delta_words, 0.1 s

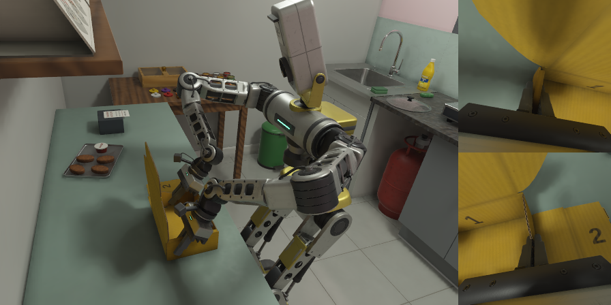R -143 715 905, -61 76 -25, -37 0 93, 3. L -93 706 678, -49 85 -20, -38 0 93, 9. Base. Camera 742, 4 49 87, 100 -7 0

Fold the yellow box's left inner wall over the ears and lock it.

R down 7 away 2 tipaway 0 close 3 L left 1 down 14 away 1 close 1 B500500500
